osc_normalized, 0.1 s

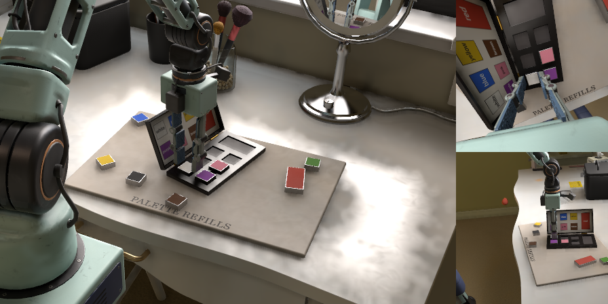R 547 18 51, 0 -1 -100, -22 -97 1, 34. Base. Camera -464 -467 812, 77 31 -55, 39 -92 5

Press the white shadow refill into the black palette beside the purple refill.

[-0.050, 0.019, 0.099, 0.000, -0.001, -0.041, 0.50, 0.000, 0.000, 0.000]
